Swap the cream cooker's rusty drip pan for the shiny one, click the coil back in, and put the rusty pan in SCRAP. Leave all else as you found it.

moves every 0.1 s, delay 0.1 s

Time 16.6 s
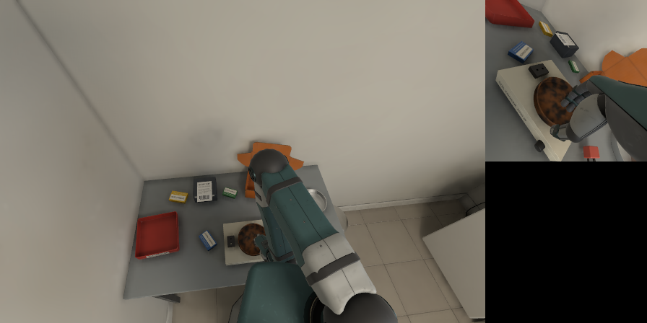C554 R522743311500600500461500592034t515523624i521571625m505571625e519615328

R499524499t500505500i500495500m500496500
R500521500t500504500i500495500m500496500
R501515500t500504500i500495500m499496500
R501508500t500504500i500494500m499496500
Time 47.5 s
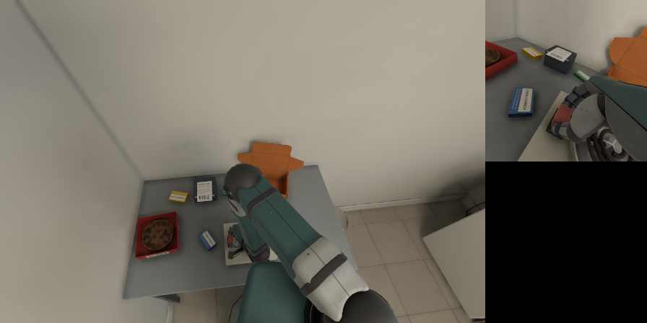C554 R490748324460592495488500599031t514523624i520568625m503569625e504616319

R503487500500501500500t501500500i500499500m500499500
R505479500500502501500t500498500i500502500m500502500
R507472500500502500500t501497500i500504500m500504500
R512464500499503500500t500489500i500512501m500511500
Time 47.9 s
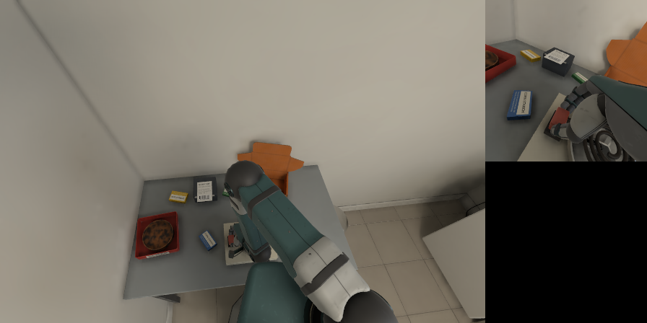C554 R491742325459591497490499600033t515522624i519569625m503570625e505609320

R515458501499504500500t500481500i501522501m500521500
R516456501500504500500t500484500i501516500m500515500
R515458501500504500500t501491500
R512467501500503500500i501502500m501502500
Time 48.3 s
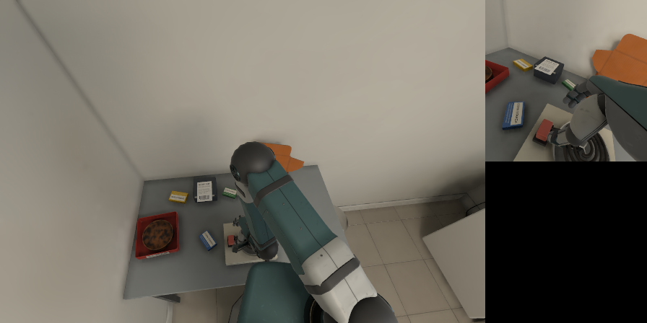C554 R498724325460591499496500600069t514505624i520588626m503588625e511591320

R508478501500502500500
R504489500
Rt500501500
hold
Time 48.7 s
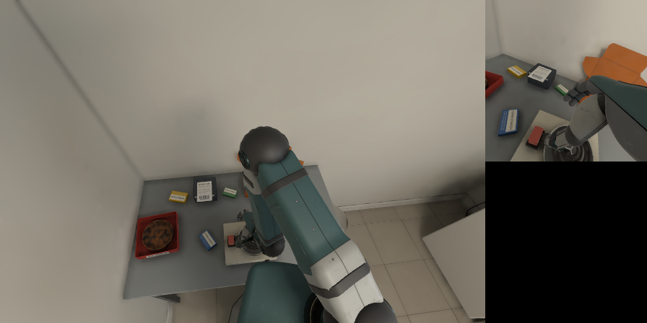C554 R500715326460591500498500600071t515504624i521589626m504589625e514584319

hold
hold
hold
hold
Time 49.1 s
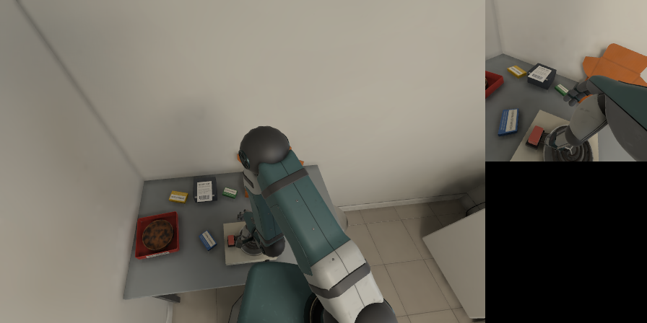C554 R500716326460591500498500600070t515504624i521589626m504589625e513584319

hold
hold
R500500500
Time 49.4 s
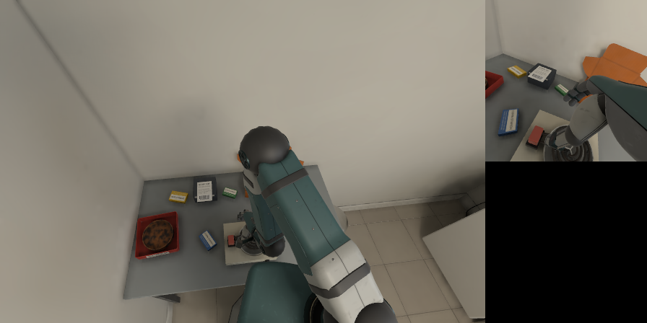C554 R500716326460591500498500600070t515504624i521589626m504589625e514584319

done
